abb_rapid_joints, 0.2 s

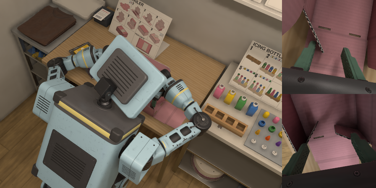R joints 119 28 -82 102 87 -97 -17, 500 -95 87, 0 0 -100, 100 3 0, 81. L joints 89 47 -53 104 90 -80 -40, 521 168 49, 2 -53 -85, -100 -3 -1, 50. Torso joints 305. Base. Camera -382 -461 1445, 51 28 -81, 56 -82 7
T_ROB_R: MoveAbsJ [119.3,27.7,-81.8,102.3,87.5,-96.8,-17.4], vmax, fine, tool0;
T_ROB_R: g_MoveTo 81.2;
T_ROB_L: MoveAbsJ [89.3,46.8,-52.9,104.2,90.2,-80.5,-40.2], vmax, fine, tool0;
T_ROB_L: g_MoveTo 49.5;
Set_torso [304.9];
Set_base [0.0,0.0,0.0];

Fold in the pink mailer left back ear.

T_ROB_R: MoveAbsJ [118.6,27.9,-82.4,102.6,86.4,-95.9,-17.2], vmax, fine, tool0;
T_ROB_R: g_MoveTo 82.3;
T_ROB_L: MoveAbsJ [95.2,39.9,-60.7,107.7,80.6,-89.9,-27.7], vmax, fine, tool0;
T_ROB_L: g_MoveTo 49.2;
Set_base [-0.1,0.0,0.0];
